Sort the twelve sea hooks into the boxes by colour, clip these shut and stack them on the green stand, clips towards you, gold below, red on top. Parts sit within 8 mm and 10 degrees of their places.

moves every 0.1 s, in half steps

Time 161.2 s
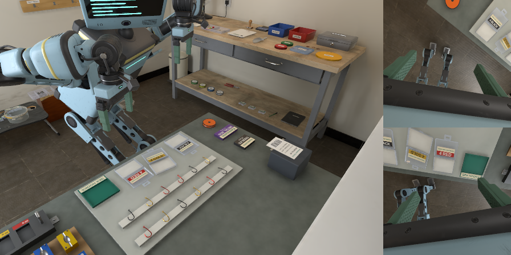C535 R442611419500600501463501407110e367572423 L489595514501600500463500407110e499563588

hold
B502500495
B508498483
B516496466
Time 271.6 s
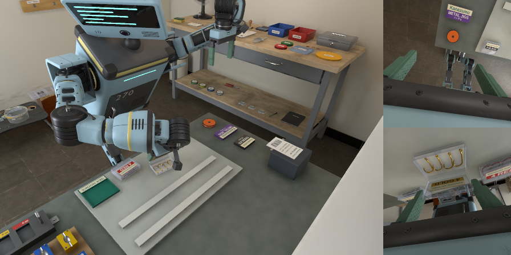C535 R472656432465578552418501443087e412606405 L528595508501600500430500428110e546576575

R507514489526500520500
R502512496513500509500
R500508498502500502510
R500508500498500500509
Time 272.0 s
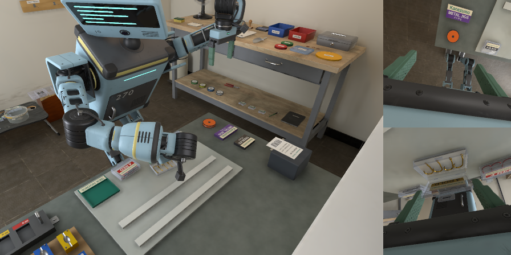C535 R473658431460570559418501443097e418611407 L528595508501600500430500428110e546575575

hold
hold
R498498500496500498500
R496498502490500495500
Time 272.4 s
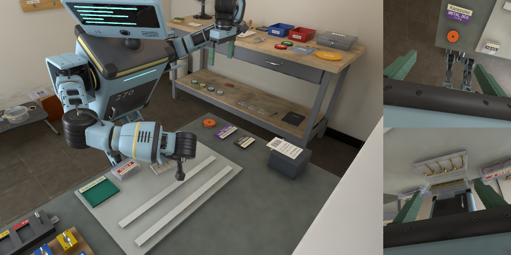C535 R473658431461572557418500443096e418611407 L528595508500600500430500428110e546575575

R494496506481500487500
R491490515466500477500
R487484519453500468500
R486480521445500462500e434442483
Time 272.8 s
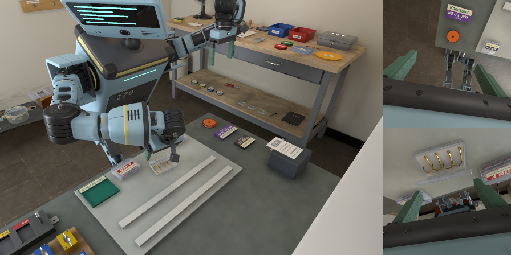C535 R471656434477591534418500443096e408604403 L528595508500600500430500428110e546575575

R484476523441500459500e441438491
R485478519449500464500e458450497
R491484513466500475464
R497492508483500487500
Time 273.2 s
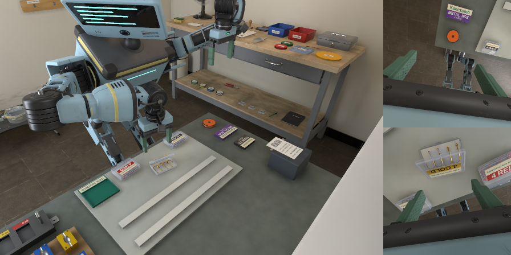C535 R468652438500600501417500444081e399593402 L528595508500600500430500428110e546576575

hold
hold
hold
hold
R507504487
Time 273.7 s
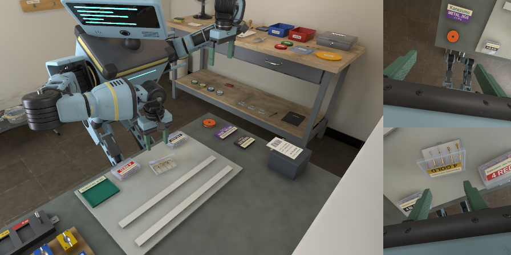C535 R468651438500600500417500444060e399593402 L528595508500600500430500428110e546576575

R514510475498498500500
R520522468
R521534466
R520538472
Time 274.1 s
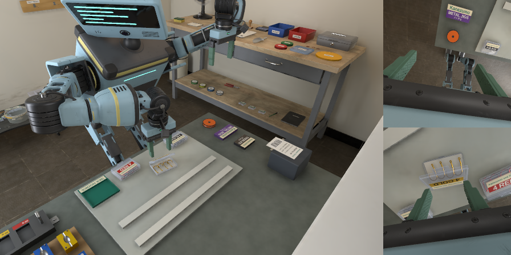C535 R472656432500600500418500443060e400596402 L528595508500600500430500428110e546576575

R514538479
R509530485
R505522492
R504516498
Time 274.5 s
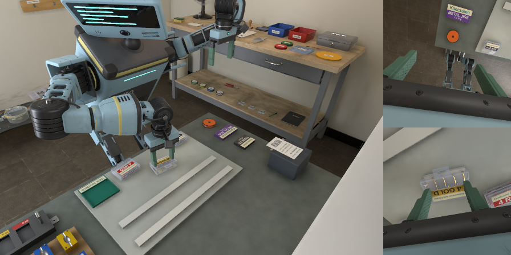C535 R475663428500600500418500443060e402600402 L528595508501600500430500428110e546576575

R502512500
R500510498
Re500498500
R500492500
